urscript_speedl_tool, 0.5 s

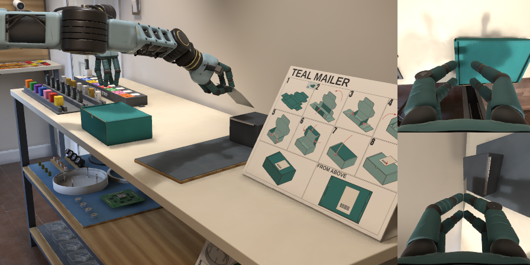R 74 268 1403, 64 58 51, -45 82 -36, 0, tips 19 -6 131, 19 5 130, -19 5 130, -19 -7 130. L -306 301 1660, 3 100 -6, 52 -7 -85, 23, tips 19 20 131, 19 -19 131, -19 -20 131, -19 19 131. Base. Camera 1275, 0 28 96, 100 1 0

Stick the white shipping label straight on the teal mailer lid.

speedl(in_tool([-0.194, 0.062, -0.099, -0.04, 0.07, 0.04]), a=5) # right
rq_move(255) # right
set_thumb([0.000, 0.000, 0.000]) # right
set_index([0.000, 0.000, 0.000]) # right
set_middle([0.000, 0.000, 0.000]) # right
set_ring([0.000, 0.000, 0.000]) # right
speedl(in_tool([0.000, 0.000, 0.000, 0.00, 0.00, 0.00]), a=5) # left
rq_move(203) # left
set_thumb([0.000, 0.000, 0.000]) # left
set_index([0.000, 0.000, 0.000]) # left
set_middle([0.000, 0.000, 0.000]) # left
set_ring([0.000, 0.000, 0.000]) # left
set_base([0.000, 0.000, 0.000])
